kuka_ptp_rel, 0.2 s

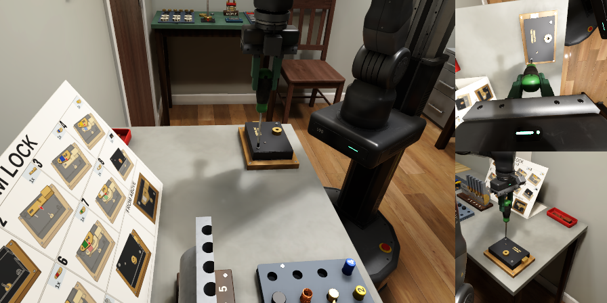R joints -5 21 89 0 70 -54, 491 -29 221, 0 0 -100, -85 52 0, 31. Torso joints 416. Base. Camera 942 434 489, -50 -65 -58, -81 59 3

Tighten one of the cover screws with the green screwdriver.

PTP_REL {A1 -0.05, A2 -0.17, A3 0.24, A4 -0.01, A5 0.01, A6 23.99}
GRIP(21.6)
